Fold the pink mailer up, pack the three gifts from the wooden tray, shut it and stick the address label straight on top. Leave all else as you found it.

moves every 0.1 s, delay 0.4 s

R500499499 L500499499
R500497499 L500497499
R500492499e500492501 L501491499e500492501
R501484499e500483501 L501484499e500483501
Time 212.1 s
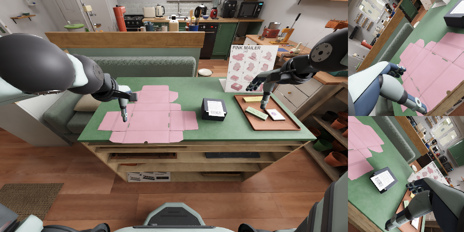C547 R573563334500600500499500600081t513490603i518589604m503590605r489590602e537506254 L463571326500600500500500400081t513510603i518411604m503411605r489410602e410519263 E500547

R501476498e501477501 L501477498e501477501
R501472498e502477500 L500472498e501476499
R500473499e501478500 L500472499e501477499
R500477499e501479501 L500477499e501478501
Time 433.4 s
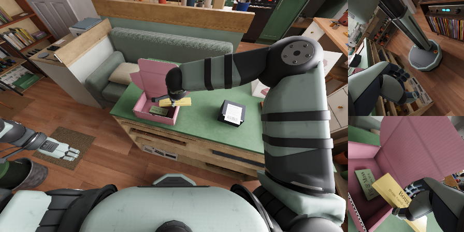C557 R502614347500600499496501600037t513513605i518562606m504562605r489563602e557534302 L387632282483598504405483525036t513485604i517436605m503436605r489436602e392528247 E500557

R497500500 B503539474
Re501504503 B504547469
B504553465
B505557464
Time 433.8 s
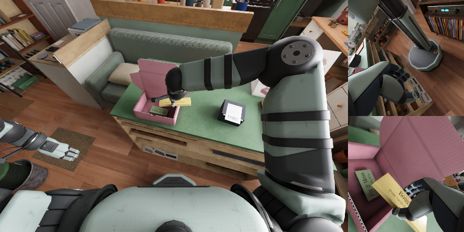C557 R501614347500600500496500600037t513513605i518562606m504562605r489563602e555534302 L386631283483598505405482525036t513485604i517436605m503436605r489436602e391528248 E500557

B505558462
B505556463
Rt500523494i500486496r501496499 B504553465
B504547469
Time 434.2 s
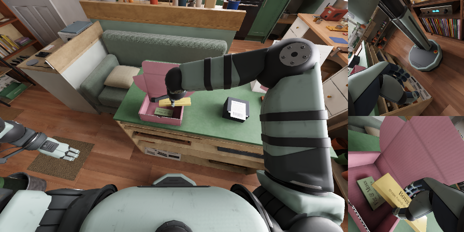C557 R501615347500600500496500600037t513513605i518562606m504562605r489563602e557535303 L387632283483599504405483525036t513485604i517436605m503436605r489436602e392528248 E500557

B503540474
B502531480
B501520487
B501509494
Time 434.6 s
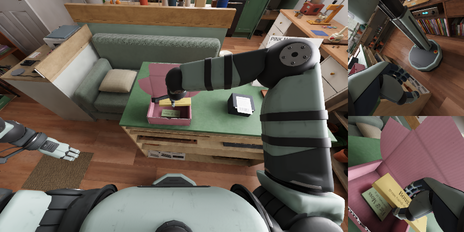C557 R502615347500600499496501600037t513513605i518562606m504562605r489563602e558535303 L387632283484599504405483525036t513485604i517436605m503436605r489436602e393528248 E500557

hold
hold
hold
hold
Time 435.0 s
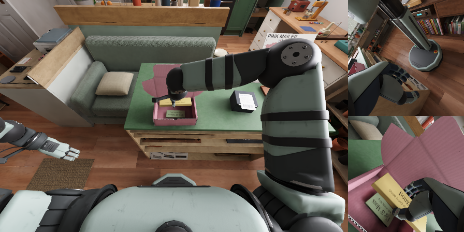C557 R503615347500600499496501600037t513513604i518561605m504562605r490562602e559535303 L388632282484599504405483525036t513485604i517436605m503436605r489436602e394528247 E500557

hold
hold
hold
hold
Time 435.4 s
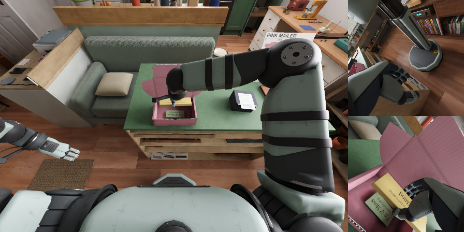C557 R502615347500600500496500600037t513513604i518561605m504562605r490562602e557535303 L387632282483598504405482525036t513485604i517436605m503436605r489436602e391528247 E500557

R503517498
R503535497501501500500
R502543498
R501539499
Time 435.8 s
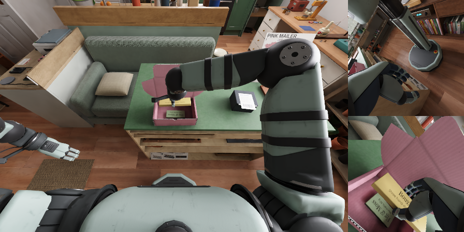C557 R502615347500600499496501600037t513513604i518561605m504562605r490562602e558535303 L387632282483599504405483525036t513485604i517436605m503436605r489436602e392528247 E500557

R501534499
R502529498
R501522498t502524495i499487497m499493498
R501515499e499515505
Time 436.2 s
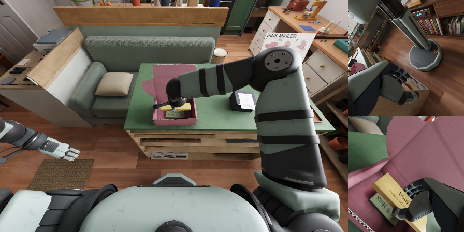C557 R502626347500600500497500600037t513513604i518561605m504562605r490562602e555541306 L387632283483599504405483525036t513485604i517436605m503436605r489436602e392528248 E500557

R501507499e501510503
R501502499e501504501
Re499500500
hold
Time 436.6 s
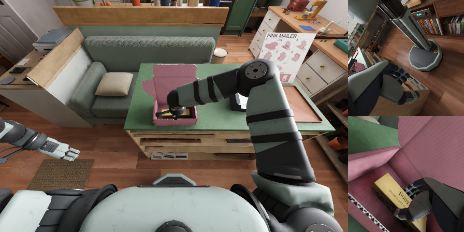C557 R502639346500600500497500600037t513513604i518561605m504562605r490562602e553548309 L387632282483599504405483525036t513485604i517436605m503436605r489436602e392528247 E500557

R501500499t500518497i500490498m500495499r500498500
Rt500506499i500497499m500498499r500499500
Rt500499500i500501500m500501500r500501500
hold
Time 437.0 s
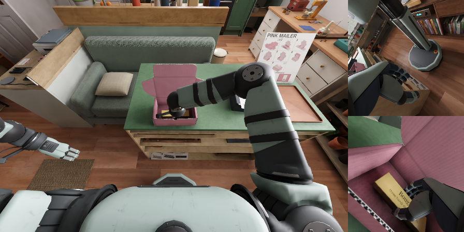C557 R502641346500600500497500600037t513513604i518561605m503562605r490562602e553550310 L387632282483598504405483525036t513485604i517436605m503436605r489436602e392528247 E500557

Ri500501500m500501500r500501500
Rt500499500i500501500m500502500r500502500
Rt500498500i500503500m500504500r500504500
Rt500494500i500508500m500509500r500508500
Rt500493500i500513500m501513500r500510500
Rt499491500i499517500m501517500r500511500
Rt499491500i499514499m501515499r500511500
Rt500490500i500508500m500510500r500511500
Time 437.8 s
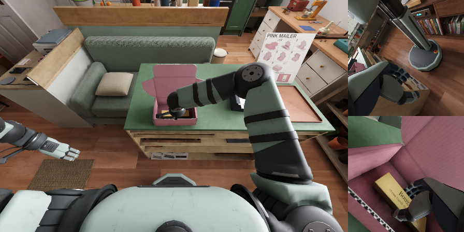C557 R502641346500600500497500600042t513510604i518564605m503564605r489564602e553551310 L387632283483599504405483525036t513485604i517436605m503436605r489436602e392528248 E500557

Rt500490499i500507500m500507500r500509500
Rt500492499i500506500m500506501r500509500
Rm500504500
Rr500504500
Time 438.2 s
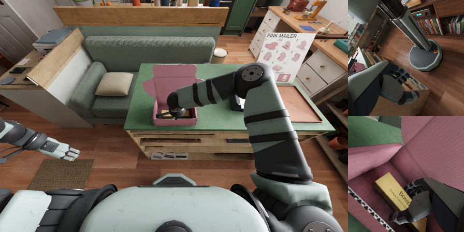C557 R502641346500600500497500600068t513500605i517581605m503581605r489577602e553551310 L387632282483599504405483525036t513485604i517436605m503436605r489436602e392528247 E500557

hold
hold
R501496499
R501480498
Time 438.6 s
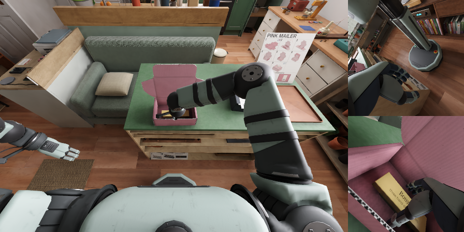C557 R502641346500600500497500600081t512490603i517588604m503589605r489588603e553551310 L387632282483599504405483525036t513485604i517436605m503436605r489436602e392528248 E500557

R502463496
R508454493500499500500
R517457491500498500500
R535472489500495500500
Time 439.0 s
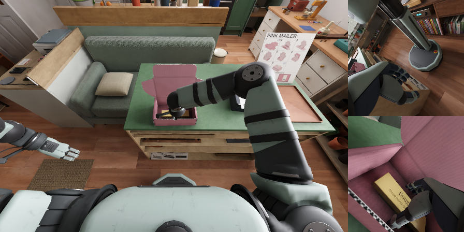C557 R502640346500600500497500600081t513489603i517587605m503590605r489590602e553550309 L387632282483599504405483525036t513485604i517436605m503436605r489436602e392528247 E500557

R551487487499492500500e561493487
R559495486499491500500e571502483
R560495486500491501500
R559495484500490500500
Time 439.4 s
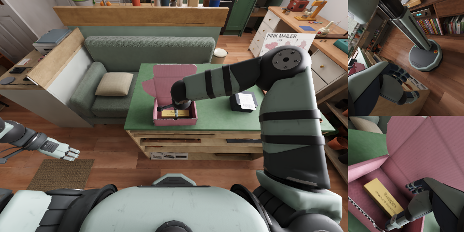C557 R507623344500600501495499600081t513489603i517587605m503590605r489590602e560539305 L387632282483599505405483525036t513485604i517436605m503436605r489436602e392528248 E500557

R558494483499490500500
R556493482499489500500
R555491482500488500500
R552488480500486500500
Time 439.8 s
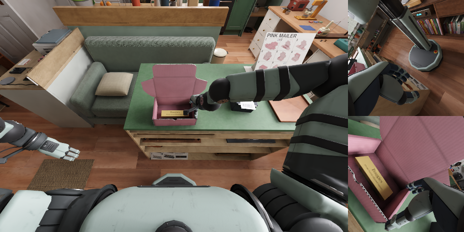C557 R530620339500600501482499598081t513489603i517587605m503590605r489590602e587538297 L387632282483599504405483525036t513485604i517436605m503436605r489436602e392528247 E500557

R550486479499485500500
R548484478499484500500
R547483477500483500500 L500500499
R546483477500483500500
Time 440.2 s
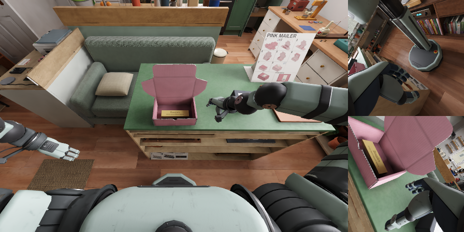C557 R553617332500600501466499594081t513489603i517587605m503590605r489590602e614545277 L387632283483599505405483525036t513485604i517436605m503436605r489436602e392528248 E500557

R543484478500484500500
R528489486500490499500
R511496494499496499500
hold
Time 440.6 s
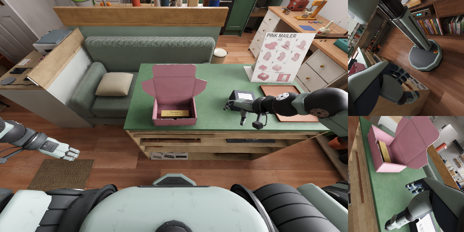C557 R573610323499600501445499583081t513489603i517587605m503590605r489590603e629561254 L387632283483599504405483525036t513485604i517436605m503436605r489436602e391528248 E500557

hold
B499500500
B490500499
B475500498
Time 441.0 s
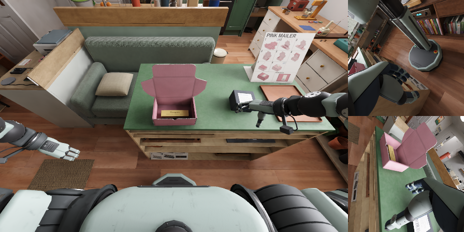C557 R582607319499600500435499576081t513489603i517587605m503590605r489590603e630570246 L386632283483598505405483525036t513485604i517436605m503436605r489436602e391528248 E500557

B460500498
R500496492 B454500498
B458500497
B471500498
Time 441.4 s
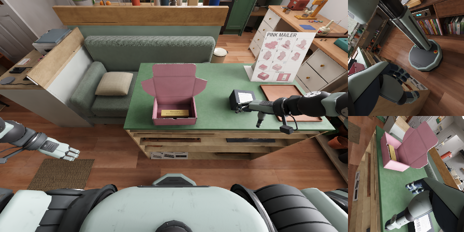C558 R583608318500600499435501576081t513489603i517587605m503590605r489590603e630569245 L387632282483599504405483525036t513485604i517436605m503436605r489436602e391528247 E500557

hold
hold
hold
hold
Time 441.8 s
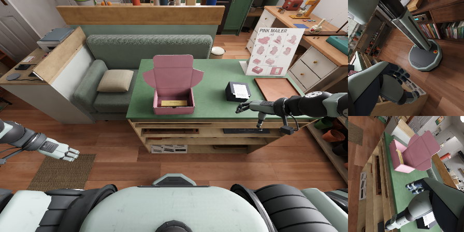C557 R583606319500600501435499576081t513489603i517587605m503590605r489590603e630570250 L387632284483598505405482524036t513485604i517436605m503436605r489436602e391528252 E500557

hold
hold
hold
hold
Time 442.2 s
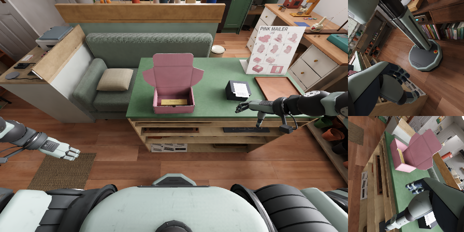C558 R583608318500600499435501576081t513489603i517587605m503590605r489590603e631569244 L387632282483599504405483525036t513485604i517436605m503436605r489436602e391528247 E500557

hold
hold
hold
R500500498 L500500498
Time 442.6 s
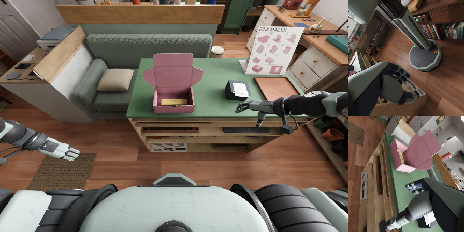C557 R583607319500600500435500576081t513489603i517587605m503590605r489590603e630570247 L387632283483598505405483525036t513485604i517436605m503436605r489436602e391528249 E500557

R500503499e500503500 L500503499e500504501
R500508499e500508501 L500508500e500509501
R500512499e500512500 L500512500e500513500
R500514499e500515500 L500514499e500515500
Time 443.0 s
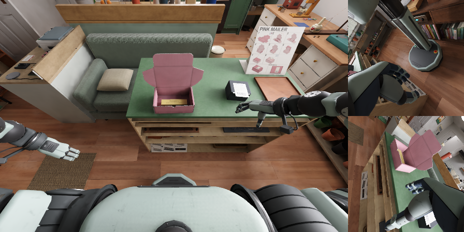C557 R583607319500600500435500576081t513489603i517587605m503590605r489590603e630570246 L387632283483598504405483525036t513485604i517436605m503436605r489436602e391528248 E500557

R500518499e500518500 L500518498e500518500
R500521499e500521500 L500521498e500521501
R500525499e500523500 L501525499e499524502
R500526499e500524499 L500526500e498525502
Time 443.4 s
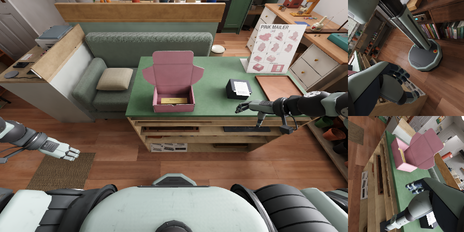C557 R583607319500600500435500576081t513489603i517587605m503590605r489590603e630569246 L386632283483598504405483525036t513485604i517436605m503436605r489436602e391528248 E500557

R501524499e500522500 L500523499e499524501
R501522499e500522500 L500522499e499522500
R500521499e500521500 L501521499e500522500
R500520499e500521500 L501521499e500522501
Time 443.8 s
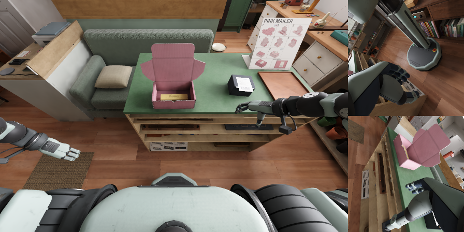C557 R582608319500600500435500576081t513489603i517587605m503590605r489590603e630569246 L387633283483598504405483525036t513485604i517436605m503436605r489436602e391528249 E500557

R500521499e500521501 L500521499e500522500
R500521499e500522500 L500522499e500522501
R500521499e500521500 L500521499e500522500
R500522499e500521500 L500521499e500522500
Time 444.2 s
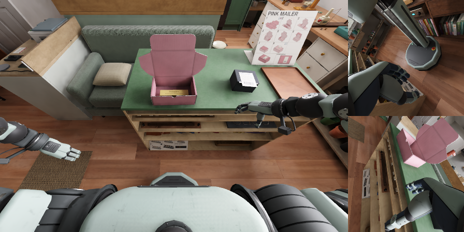C557 R583609319500600500435500576081t513489603i517587605m503590605r489590603e631569246 L387634283483598504405483525036t513485604i517436605m503436605r489436602e391528249 E500557

R500521499e500521501 L500520499e500522500
R500521499e500522500 L500522499e500522501
R500520499e500521500 L500521499e500521501
R500521499e500521500 L500521499e500521501
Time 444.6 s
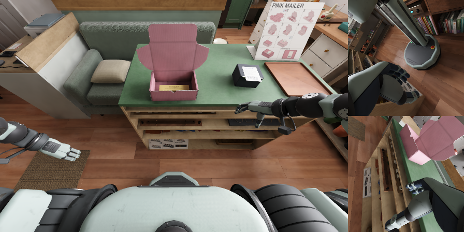C557 R583609319500600500435500576081t513489603i517587605m503590605r489590603e631569246 L386634283483598504405483525036t513485604i517436605m503436605r489436602e391528249 E500557

R500520499e500520501 L500520500e500521500
R500520499e500520501 L500519499e500521500
R500520499e500520500 L501519499e500520500
R501519499e500520500 L501520499e500520500
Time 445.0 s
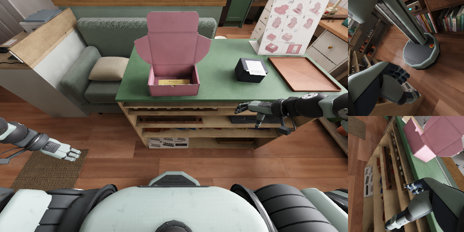C557 R583609319500600500435500576081t513489603i517587605m503590605r489590603e631569246 L386634283483598504405483525036t513485604i517436605m503436605r489436602e391528249 E500557

R501521499e500521500 L500522500e500522501
R500521499e500521500 L500521500e500522500
R500522499e500521501 L500521499e500522500
R500521500e500521501 L500521499e500522500
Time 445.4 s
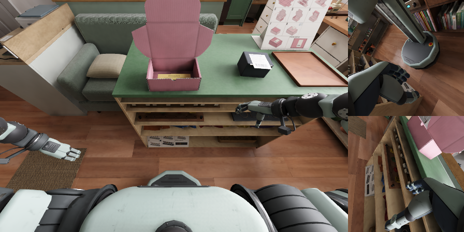C557 R582609319500600500435500576081t513489603i517587605m503590605r489590603e631569246 L387634283483598504405483525036t513485604i517436605m503436605r489436602e391528249 E500557

R500522499e500522500 L500522499e500523501
R500521499e500522500 L500521499e500522501
R500521499e500521500 L500521499e500521500
R500520500e500520501 L500520499e500521500
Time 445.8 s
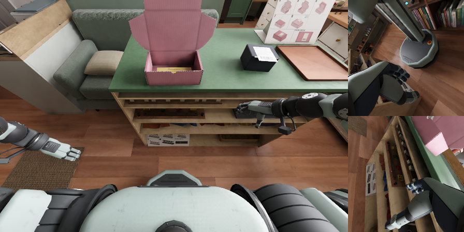C557 R583609319500600500435500576081t513489603i517587605m503590605r489590603e631569246 L387634283483598504405483525036t513485604i517436605m503436605r489436602e391528249 E500557

R500520499e500521501 L500521500e500522500
R500522499e500522500 L500522500e500523500
R500523499e500523500 L500522499e500522501
R500521499e500521500 L500521499e500521500
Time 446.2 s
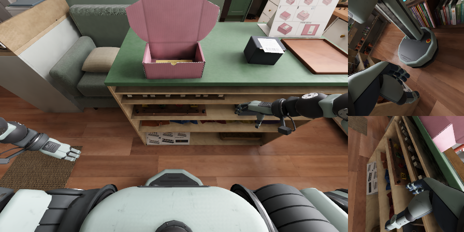C557 R583609319500600500435500576081t513489603i517587605m503590605r489590603e631569246 L386634283483598504405483525036t513485604i517436605m503436605r489436602e391528249 E500557

R500519499e500520500 L501520499e500521500
R500519499e500520501 L500519500e500520500
R500517500e500520501 L500517499e502519499
R501514500e500517501 L500514499e503517499
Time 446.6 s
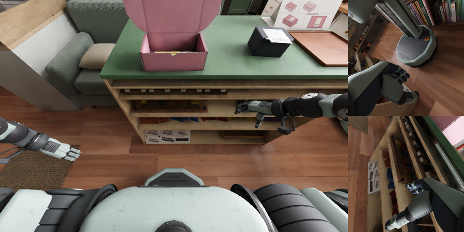C557 R583609319500600500435500576081t513489603i517587605m503590605r489590603e631569246 L386634283483598504405483525036t513485604i517436605m503436605r489436602e391528249 E500557

R501510499e500513501 L500510499e501512499
R500506499e500507500 L500506500e500507500
hold
hold
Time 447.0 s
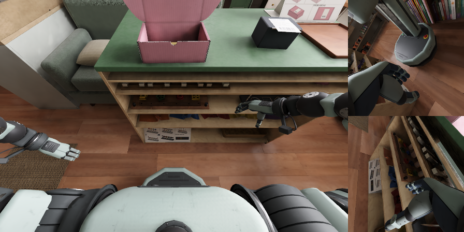C557 R582608319500600500435500576081t513489603i517587605m503590605r489590603e631569246 L387632283483599504405483525036t513485604i517436605m503436605r489436602e391528249 E500557

hold
R500502499 L500501499
R500504499e500504500 L500504499e500504500
R500507499e500508500 L500508499e500508500
R500511499e500512500 L500511499e500512500
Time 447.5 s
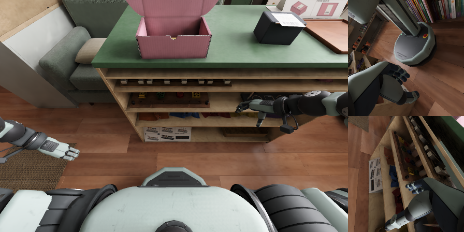C557 R583607319500600500435500576081t513489603i517587605m503590605r489590603e630569246 L387632283483598504405483525036t513485604i517436605m503436605r489436602e391528248 E500557

R500515500e500515500 L500514500e500515500
R500519500e500519500 L500518500e500519500
R500522499e500522500 L500522499e500522501
R500525499e500524499 L500526499e499524502
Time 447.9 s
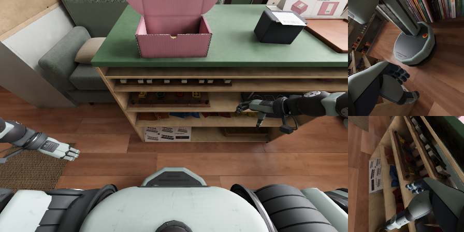C557 R583607319500600500435500576081t513489603i517587605m503590605r489590603e630570246 L387632283483598505405483525036t513485604i517436605m503436605r489436602e391528248 E500557

R500527499e500524499 L500527499e498526502
R500525499e500523499 L500525500e498525501
R501522499e500522500 L500522500e499523500
R501521500e500521500 L500521499e500522500
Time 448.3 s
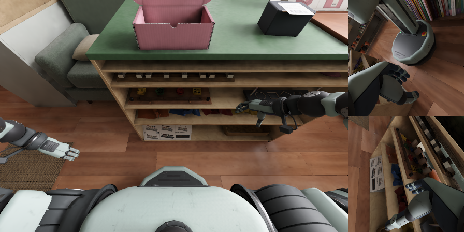C557 R582607319500600500435500576081t513489603i517587605m503590605r489590603e630570246 L387632283483598504405483525036t513485604i517436605m503436605r489436602e391528248 E500557

R500521500e500521500 L500521499e500522500
R500522499e500522500 L501522499e500522501
R500520499e500522500 L501521500e500521501
R500521500e500521500 L500521500e500522501
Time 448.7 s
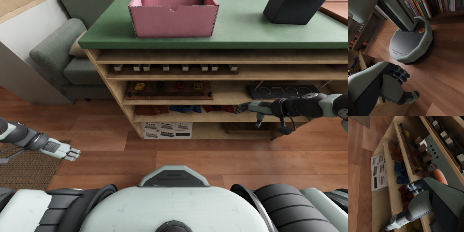C557 R583609318500600500435500576081t513489603i517587605m503590605r489590603e631570246 L386634283483598504405483525036t513485604i517436605m503436605r489436602e391529249 E500557

R500520500e500521501 L500520500e500521500
R500522499e500522500 L500522499e500522500
R500521499e500522500 L500521499e500522500
R500523499e500522500 L500522499e499523501
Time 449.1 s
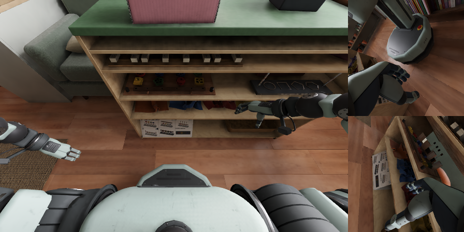C557 R583609319500600500435500576081t513489603i517587605m503590605r489590603e631570246 L387634283483598504405483525036t513485604i517436605m503436605r489436602e391529249 E500557

R500522500e500521500 L500521500e500522501
R500520500e500521500 L500521500e500521500
R500519499e500521500 L500520500e501521500
R500521499e500522500 L500521499e500522500
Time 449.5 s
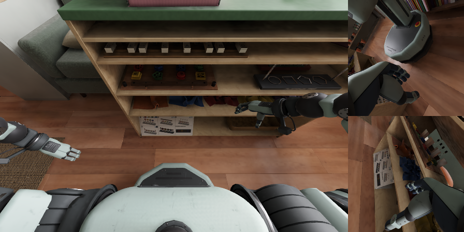C557 R583609319500600500435500576081t513489603i517587605m503590605r489590603e631570246 L387634283483598504405483525036t513485604i517436605m503436605r489436602e391529249 E500557

R500523499e500522500 L500522499e500522500
R500521500e500521500 L500521500e500522500
R500521500e500521500 L500521500e500522500
R500521500e500522500 L500521500e500522500
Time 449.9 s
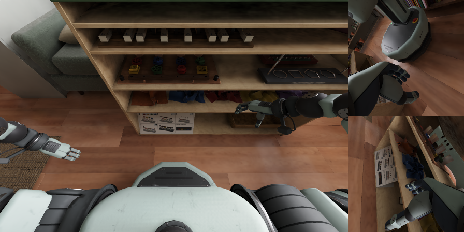C557 R583609319500600500435500576081t513489603i517587605m503590605r489590603e631570246 L386634283483598505405483525036t513485604i517436605m503436605r489436602e391529249 E500557

R500522500e500522500 L500522499e500522500
R500520499e500522500 L500521499e500521500
R500522499e500522500 L500521500e500522500
R500522500e500522500 L500522500e500522500
